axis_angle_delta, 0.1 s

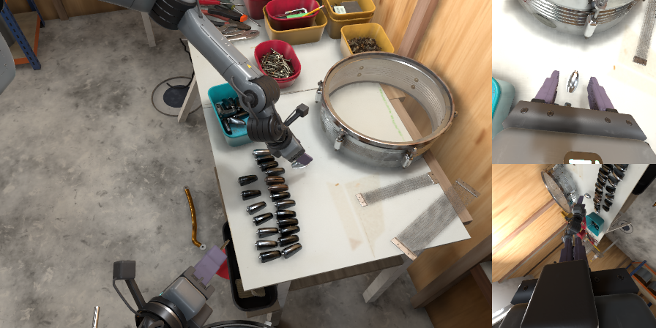R 503 -76 328, 23 89 -40, -49 -25 -84, 7. L 595 370 63, 43 38 -82, 66 -75 0, 55. Base. Camera 613 -285 939, -14 54 -83, 97 25 0

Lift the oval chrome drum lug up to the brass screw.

right position: 0.0 0.0 0.0; rotation: -0.19 0.93 -0.31 0.2; gripper: 0.0
left position: 0.2 0.1 -0.3; rotation: 0.00 0.00 -1.00 1.0; gripper: 4.6
base: 0.0 0.0 0.0
